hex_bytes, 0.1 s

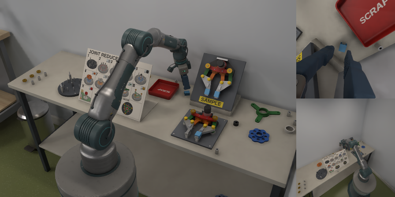R 165 996 1493, 19 98 2, -8 -1 100, 33. Base. Camera 1911, -3 59 81, 100 5 0

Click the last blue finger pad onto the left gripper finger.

8137FF840800800800A21800800800
